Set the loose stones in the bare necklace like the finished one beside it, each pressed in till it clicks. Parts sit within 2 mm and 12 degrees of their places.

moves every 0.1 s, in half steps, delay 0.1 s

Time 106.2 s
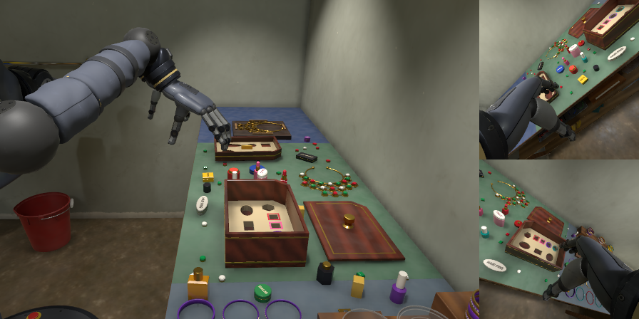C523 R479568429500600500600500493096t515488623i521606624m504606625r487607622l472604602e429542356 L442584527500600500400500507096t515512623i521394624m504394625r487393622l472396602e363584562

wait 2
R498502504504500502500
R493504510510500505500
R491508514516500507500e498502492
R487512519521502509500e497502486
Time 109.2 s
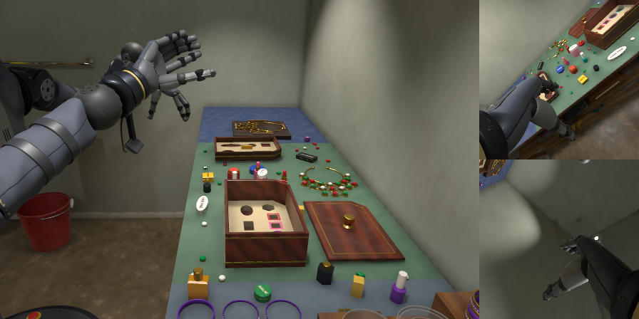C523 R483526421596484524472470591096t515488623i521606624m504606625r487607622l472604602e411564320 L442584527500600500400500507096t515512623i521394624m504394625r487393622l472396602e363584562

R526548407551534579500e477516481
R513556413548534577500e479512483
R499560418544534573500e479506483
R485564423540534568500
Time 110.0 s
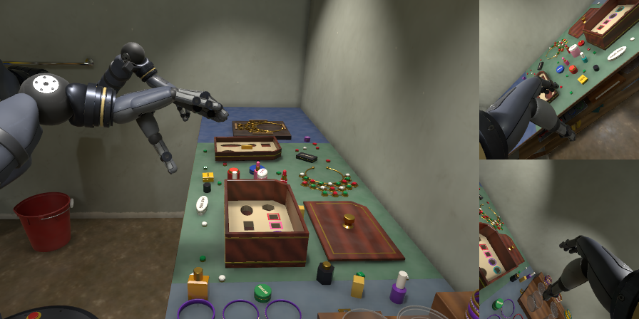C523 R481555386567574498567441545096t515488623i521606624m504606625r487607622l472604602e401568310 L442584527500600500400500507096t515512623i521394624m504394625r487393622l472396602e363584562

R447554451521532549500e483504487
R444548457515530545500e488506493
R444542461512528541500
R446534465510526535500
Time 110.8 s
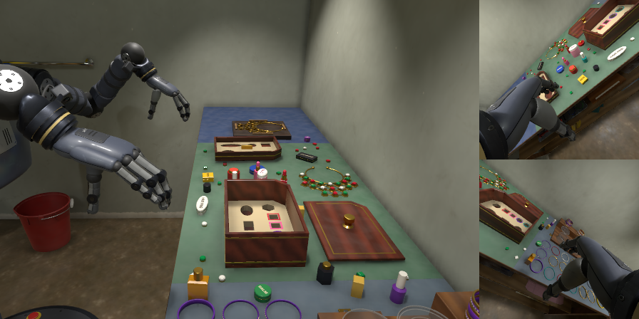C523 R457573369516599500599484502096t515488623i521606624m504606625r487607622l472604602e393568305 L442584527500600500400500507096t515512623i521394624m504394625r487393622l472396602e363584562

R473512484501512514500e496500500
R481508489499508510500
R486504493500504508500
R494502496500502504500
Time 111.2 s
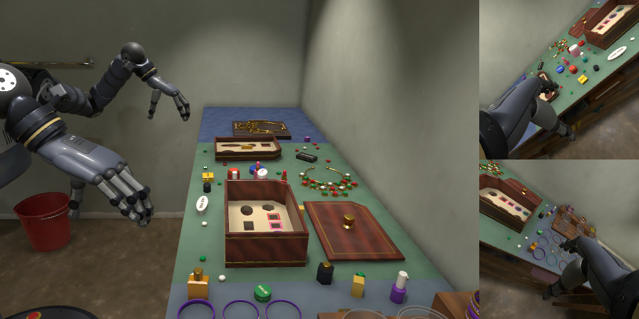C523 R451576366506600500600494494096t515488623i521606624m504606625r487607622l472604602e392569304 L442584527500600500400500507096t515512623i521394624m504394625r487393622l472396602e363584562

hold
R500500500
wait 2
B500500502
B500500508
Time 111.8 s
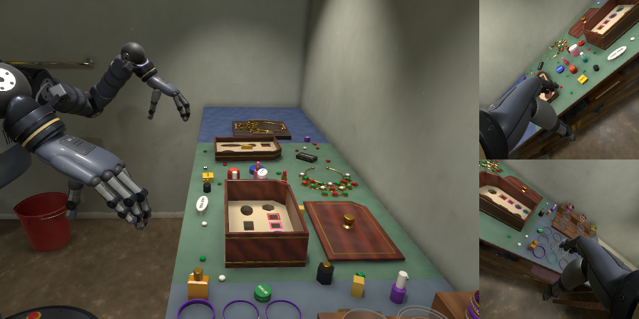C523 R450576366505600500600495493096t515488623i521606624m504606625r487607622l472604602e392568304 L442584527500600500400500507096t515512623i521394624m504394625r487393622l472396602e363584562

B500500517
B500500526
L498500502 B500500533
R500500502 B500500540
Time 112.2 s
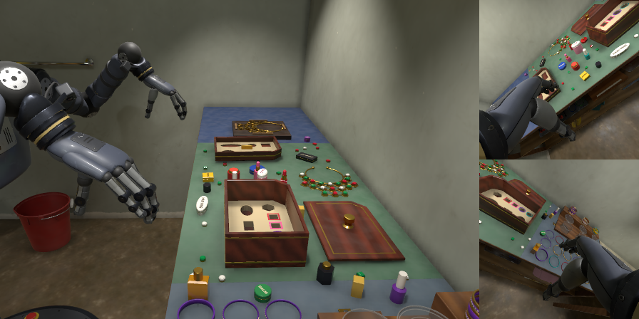C523 R453576371505600500600495498096t515488623i521606624m504606625r487607622l472604602e397568307 L437584531500600500400500502096t515512623i521394624m504394625r487393622l472396602e358584563

R500500502 B500500548
B500500555
R500498502 L498500502 B500500561
B500500566
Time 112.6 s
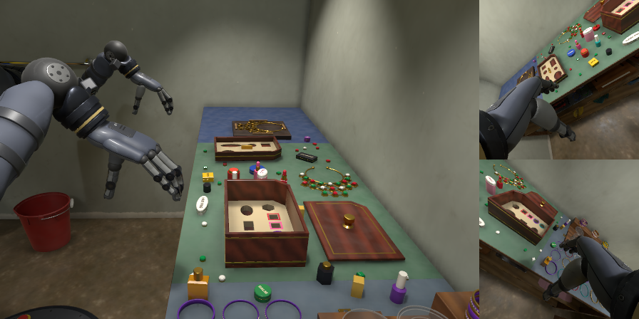C523 R460576388505600501599495511096t515488623i521606624m504606625r487607622l472604602e414568317 L422584544500600500401500489096t515512623i521394624m504394625r487393622l472396602e339584565

R500500502 B500500571
B500500575
B500500579
B500500582
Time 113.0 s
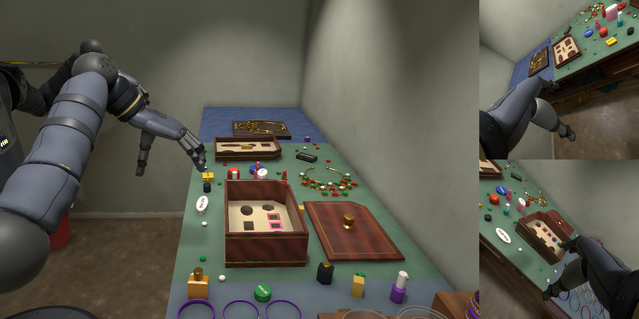C523 R466576415505600502595495531096t515488623i521606624m504606625r487607622l472604602e436568336 L397584560500600500405500468096t515512623i521394624m504394625r487393622l472396602e312585562

B500500584
L498500500 B500500585
B500500585
B500500584
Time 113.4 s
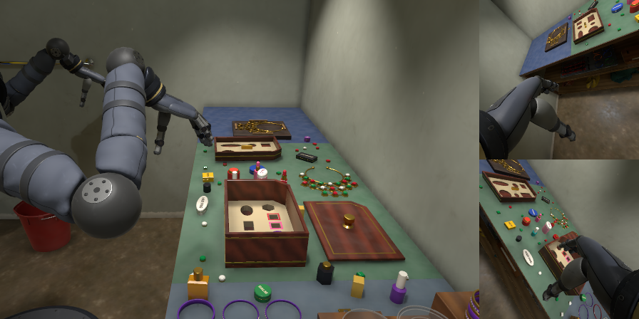C523 R466576447504600503584495554096t515488623i521606624m504606625r487607622l472604602e456568363 L363584571500600500416500446096t515512623i521394624m504394625r487393622l472396602e280585552

B500500583
B500500581
B500500578
B500500574
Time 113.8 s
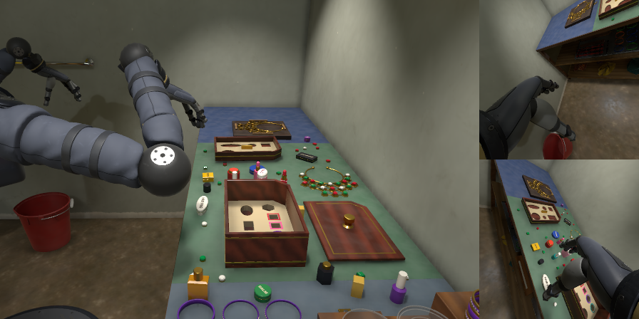C523 R458576479504600504569495573096t515488623i521606624m504606625r487607622l472604602e469568395 L328584574500600500431500427096t515512623i521394624m504394625r487393622l472396602e252585535

B500500570
B500500564
B500500558
L502498500 B500500552
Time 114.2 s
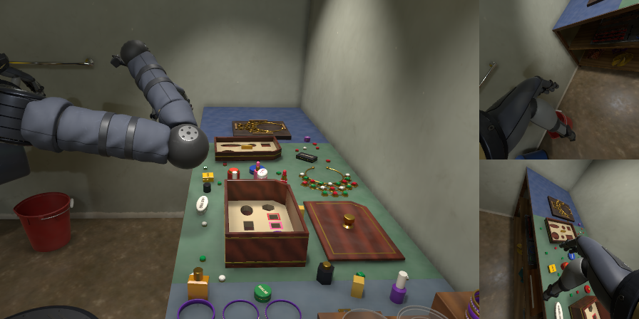C523 R446576503503600504552495585096t515488623i521606624m504606625r487607622l472604602e474568423 L298584569500600500448500414096t515512623i521394624m504394625r487393622l472396602e232585515

R502500498 B500500545
B500500538
L502500500 B500500530
B500500522
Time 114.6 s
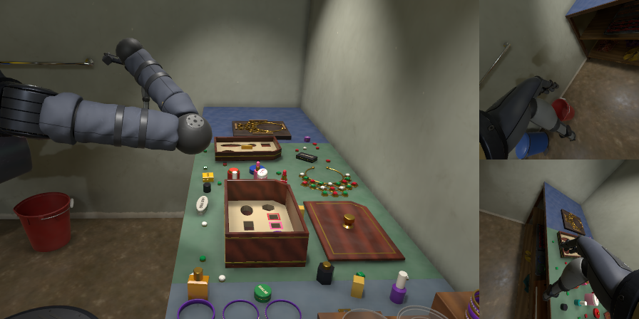C523 R435576518502600505540495592096t515488623i521606624m504606625r487607622l472604602e473568442 L280584563500600500460500408096t515512623i521394624m504394625r487393622l472396602e221585501

B500500513
R502500498 L502500500
B505500497
B515500489
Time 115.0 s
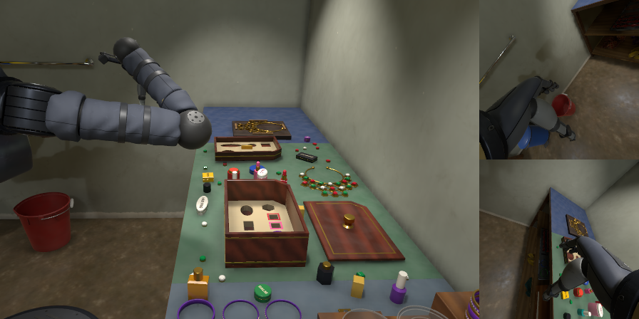C523 R431576522502600505535495593096t515488623i521606624m504606625r487607622l472604602e473568448 L274584560500600500465500406096t515512623i521394624m504394625r487393622l472396602e218584495

B527500480
B537499472
R506504504 L506502506 B546499465
B553498460
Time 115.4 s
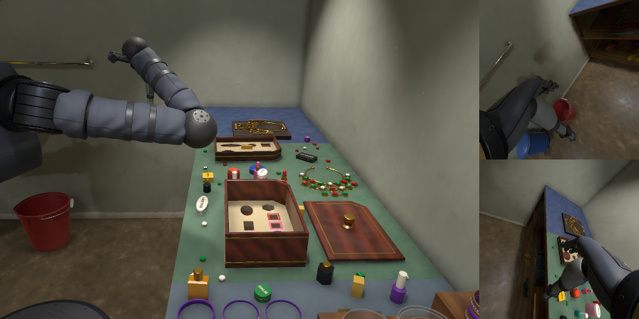C523 R439576526502600505540495591096t515488623i521606624m504606625r487607622l472604602e477568450 L284584572500600500460500408096t515512623i521394624m504394625r487393622l472396602e225584510

B560498456
L502502502 B565497453
B568497451
B568497450
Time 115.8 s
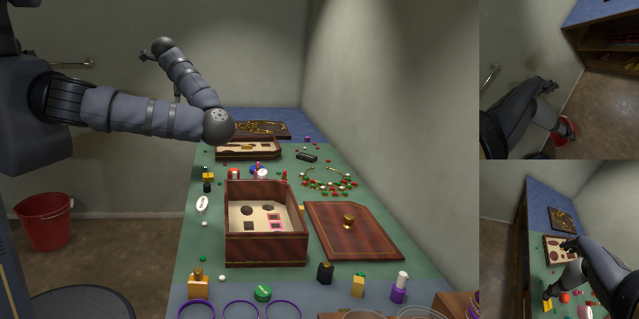C523 R461576534503600505551495586096t515488623i521606624m504606625r487607622l472604602e489568454 L313583600500600500449500414096t515512623i521394624m504394625r487393622l472396602e247584547

L502498498 B567497452
B565497453
B561497456
B555498461
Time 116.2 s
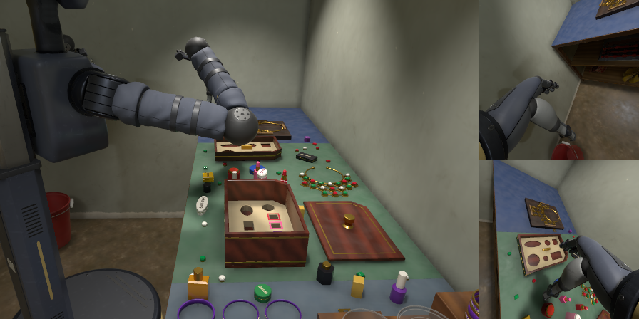C523 R487576541503600504563495577096t515488623i521606624m504606625r487607622l472604602e503568457 L351584628500600500437500423096t515512623i521394624m504394625r487393622l472396602e277584585

B547498467
B538499473
B527499480
L494498498 B517499488
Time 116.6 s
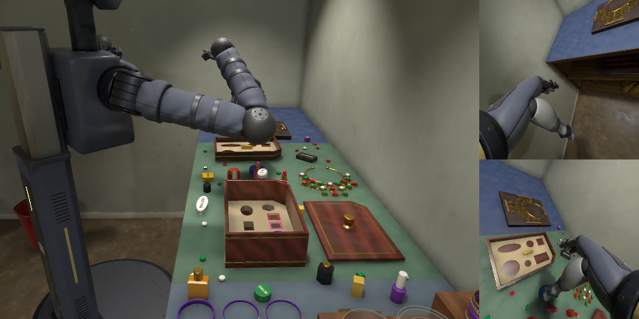C523 R506576544503600503571495570096t515488623i521606624m504606625r487607622l472604602e513568459 L380584644500600500429500430096t515512623i521394624m504394625r487393622l472396602e302584609

R494496500
hold
hold
hold
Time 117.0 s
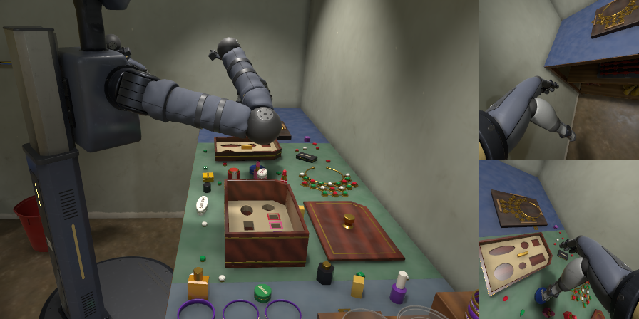C523 R510576544504600503573495569096t515488623i521606624m504606625r487607622l472604602e515568460 L386584647500600500427500431096t515512623i521394624m504394625r487393622l472396602e307584613

hold
hold
hold
hold
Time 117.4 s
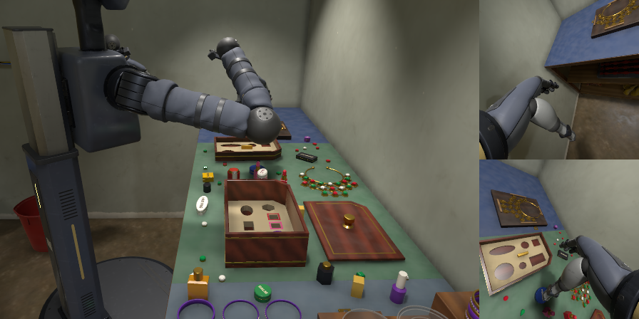C523 R510576544504600504573495569096t515488623i521606624m504606625r487607622l472604602e515568459 L386584647500600500427500431096t515512623i521394624m504394625r487393622l472396602e307584613

R500498500 L500498500
R500490500e500490500 L500490500e500490500
R500476500e500474500 L500476500e500476500
R500460500e500462502 L500460500e500460502
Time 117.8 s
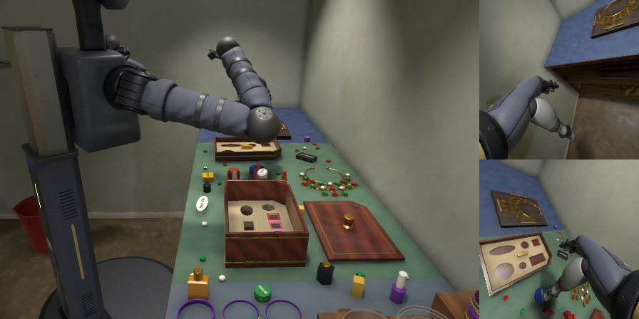C523 R510575544504600503573495569096t515488623i521606624m504606625r487607622l472604602e515568460 L386583647500600500427500431096t515512623i521394624m504394625r487393622l472396602e307583613

R500448500e502456504 L500448500e500450504
R500448500e502454504 L500448500e500450502
R500452500e500454502 L500452500e500454502
R500460500e500458498 L500458500e500460500
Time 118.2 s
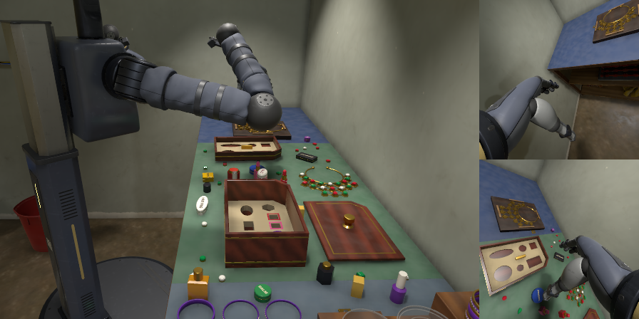C523 R510565544504600504573495569096t515488623i521606624m504606625r487607622l472604602e516559460 L386573647500600500427500431096t515512623i521394624m504394625r487393622l472396602e307573614

R500460500e500458498 L500458500e500460500
R500460498e500460498 L500460500e500460498
R500462498e498460498 L500464500e500462496
R500476500e498466494 L500476498e500474494
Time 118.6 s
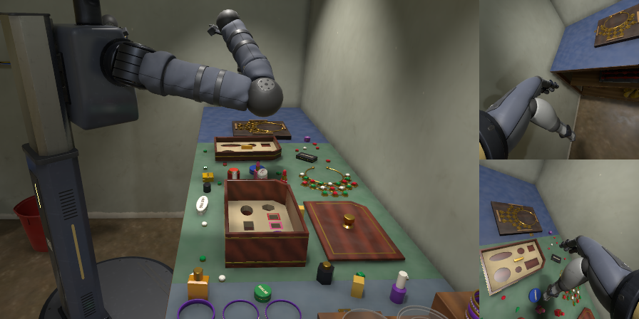C523 R510556544504600504573495569096t515488623i521606624m504606625r487607622l472604602e515549460 L386564647500600500427500431096t515512623i521394624m504394625r487393622l472396602e307564614

R500490500 L500490498e500488496
hold
hold
hold
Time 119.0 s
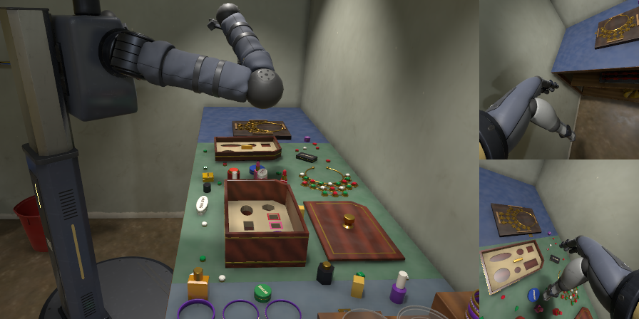C523 R510553544504600504573495569096t515488623i521606624m504606625r487607622l472604602e515545459 L386561647500600500427500431096t515512623i521394624m504394625r487393622l472396602e307561613

hold
hold
Ri499500500m500490500r500497501
Ri497500500m500466493r500476499l501488505
Ri495500500m501445471r501442481l505457504
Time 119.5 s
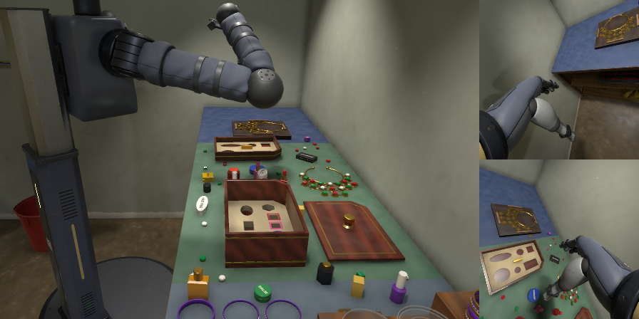C523 R510553544504600504573495569096t515488623i521606624m504604625r487606622l472604602e515545459 L386561647500600500427500431096t515512623i521394624m504394625r487393622l472396602e307561613

Ri495500500m502452457r502441455l507438480
Rm502475462r503464451l505451456
Rm501493481l503479459
Rm500498493
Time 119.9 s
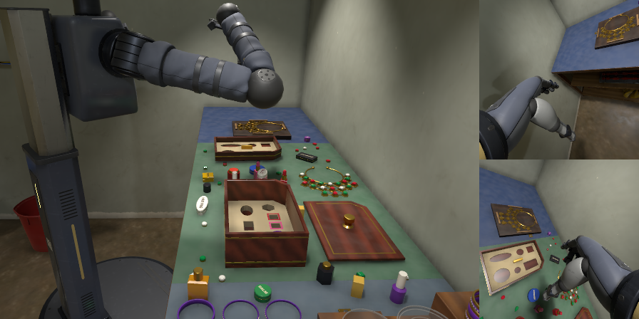C523 R510553544504600504573495569072t515488623i515605624m506545584r490541581l478540584e515545459 L386561647500600500427500431096t515512623i521394624m504394625r487393622l472396602e307561613

Rm500499495l500502493
Rm500500496r500500498
Rr500500498l500501497
Rr500500496
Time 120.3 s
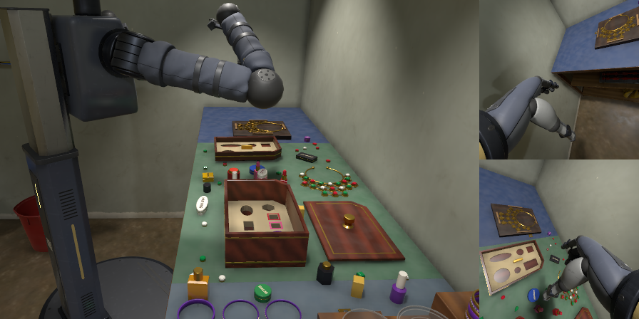C523 R510553544504600504573495569072t515488623i515605624m506544575r490540569l478539561e515545459 L386561647500600500427500431096t515512623i521394624m504394625r487393622l472396602e307561613

hold
hold
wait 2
R500500500t500501500i500498501
R508506504500498500500t500509502i500485502
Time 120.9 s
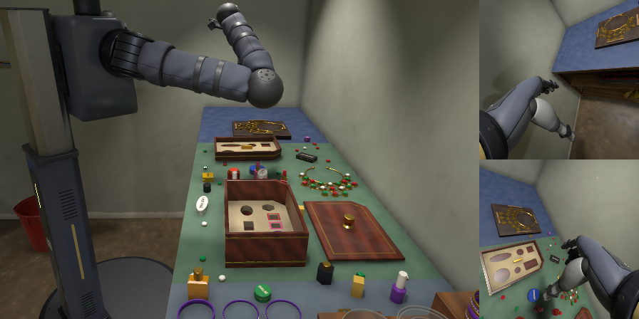C523 R510553544504600504573495569072t515488623i515605624m506544575r490540566l479539560e515545459 L386561647500600500427500431096t515512623i521394624m504394625r487393622l472396602e307561613

R517516511500496500500t500512501i500483499
R531534520500494500500t500514499i500487496
R545554527500490500500t500511495i500490486
R556574533500488500500t500511489i501489484
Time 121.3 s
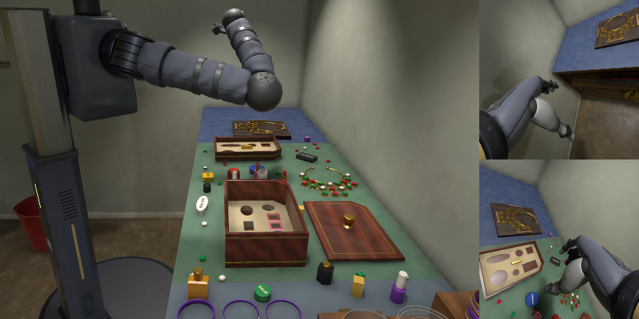C523 R514558547504600504570495571048t515502624i515587622m506544575r490540566l479539560e515547459 L386561647500600500427500431096t515512623i521394624m504394625r487393622l472396602e307561613

R562588538500486500500t500511484i501490488
R566594540502484500500t501511487i502490495
R566598540502484498500t501512492i501494499
R566598540502486498500t501510498i501495500
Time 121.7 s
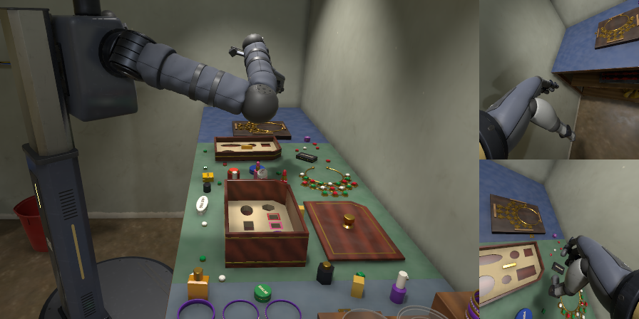C523 R528576555502600504562496578026t516517608i517572608m506544575r490540566l479539560e513554457 L386561647500600500427500431096t515512623i521394624m504394625r487393622l472396602e307561613

R564598540500486500500t500501499i500497499l500500499
R564598540500486500500t500504498i501491497m500500497r500501498l500500498
R564598540502486498500t500500499i500499500m500500499r500501500l501500500
R562598540502486498500t500502500m500500501l500500501
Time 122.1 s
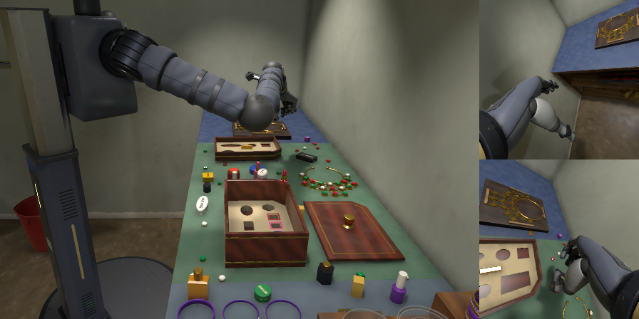C523 R541597564502600504554496584016t517524605i518565606m506544573r490540565l479539559e511561463 L386561647500600500427500431096t515512623i521394624m504394625r487393622l472396602e307561613

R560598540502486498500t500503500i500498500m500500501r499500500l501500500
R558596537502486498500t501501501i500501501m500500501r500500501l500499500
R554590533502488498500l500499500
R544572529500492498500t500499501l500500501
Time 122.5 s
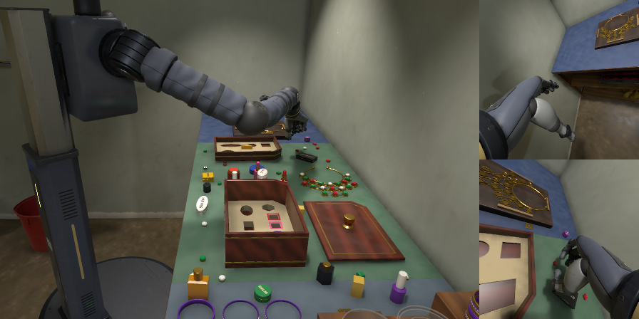C523 R554618572502600504544495589014t517526606i517567607m506544574r490540566l479539559e509568474 L386561647500600500427500431096t515512623i521394624m504394625r487393622l472396602e307561613

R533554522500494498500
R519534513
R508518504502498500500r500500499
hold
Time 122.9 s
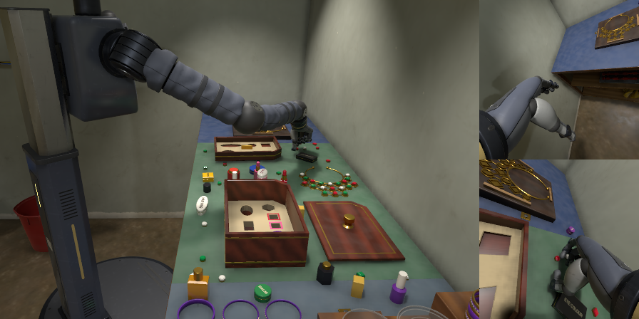C523 R560628575502600504541495591015t517526607i517568608m506544574r490541567l479539560e507571485 L386561647500600500427500431096t515512623i521394624m504394625r487393622l472396602e307561613

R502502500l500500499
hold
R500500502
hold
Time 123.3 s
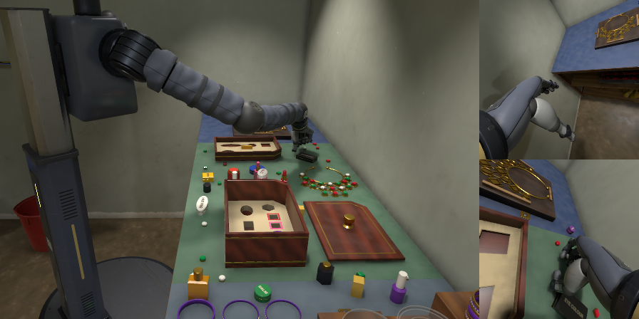C523 R560629575502600505541495591015t517526607i517568608m506544574r490540566l479539559e506571486 L386561647500600500427500431096t515512623i521394624m504394625r487393622l472396602e307561613

hold
hold
R500490504
R501482514498504498500
R504482538498512498500
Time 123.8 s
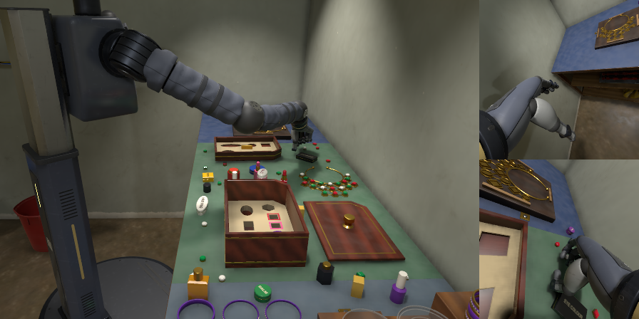C523 R560628576502600505541495591015t517526607i517568608m506544574r490540566l479539559e507571486 L386561647500600500427500431096t515512623i521394624m504394625r487393622l472396602e307561613

R507490558500520500500e496482562
R506502562500522500500
R507512552500518500500
R504516530500510500500
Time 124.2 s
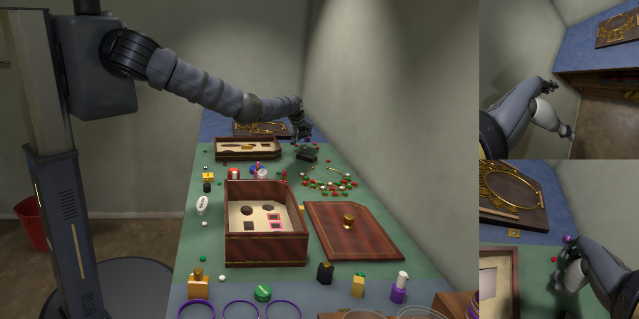C523 R561627588503600504553495585015t517526607i517568608m506544574r490540566l479539559e506567497 L386561647500600500427500431096t515512623i521394624m504394625r487393622l472396602e307561613

R503510512
R500506502500502498500
hold
hold
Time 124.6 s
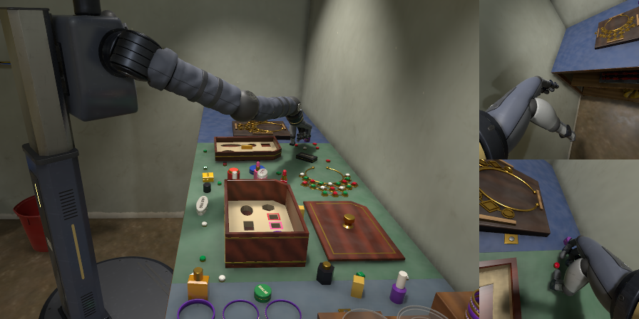C523 R562629591503600504556495583015t517525607i517568608m506544574r490540566l479539559e504567503 L386561647500600500427500431096t515512623i521394624m504394625r487393622l472396602e307561613

hold
hold
R504514500500530502500t500504500i500496500
R506526500500556502500t500505500i500495500
R504524502502542500500i500495500
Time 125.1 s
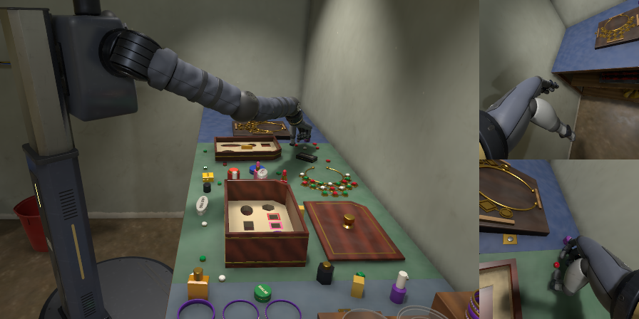C523 R562630590503600504562495578014t517526607i517567608m506544574r490540566l479539559e503568504 L386561647500600500427500431096t515512623i521394624m504394625r487393622l472396602e307561613

R502510502500516498500i501495500
R500506498i501495500
Rt501502501i501495500
Rt501503500i501495500
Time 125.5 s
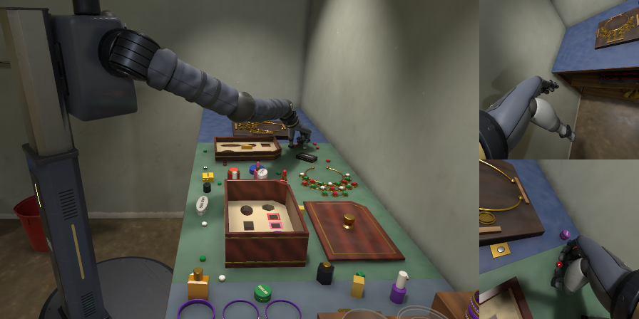C523 R563632591504600503576495565007t517531606i518561608m506543574r490540566l479539559e501569506 L385561647500600500427500431096t515512623i521394624m504394625r487393622l472396602e307561613

Rt500504500i500495500
Rt501500500i500499499
Rt501502499i500497498m500500498r500500499l500500499
R500504498t501503498i501496497m500500497r500500497l501500497
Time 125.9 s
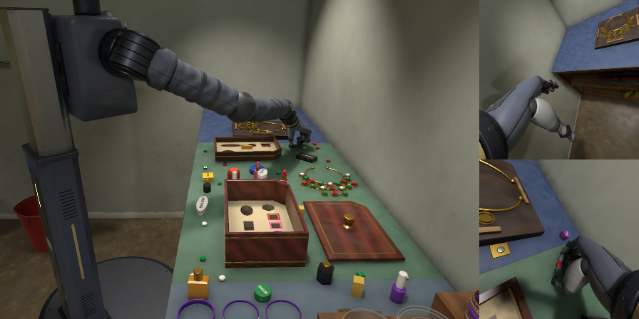C523 R563632591504600503576495565003t517532606i519557608m506543574r490540566l479539559e501569506 L386561647500600500427500431096t515512623i521394624m504394625r487393622l472396602e307561613

R498494500m500500497
R494482504t500503499i501494498m500500497r500500497l501501497
R483460515m500500497r500500497
R464446530m500500497l500500498
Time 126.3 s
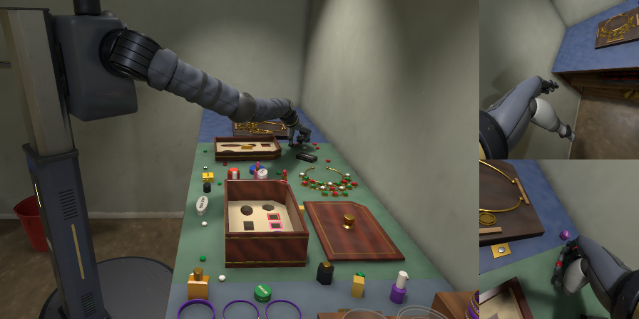C523 R562631591504600503576495565002t518533606i519558608m506544571r490540563l479539556e502569505 L386561647500600500427500431096t515512623i521394624m504394625r487393622l472396602e307561613

R439446550m500500497r500500497l500500498
R418458567500498500500
R405472577m500500497r500501497l500501498
R405484579500498502500e473496552
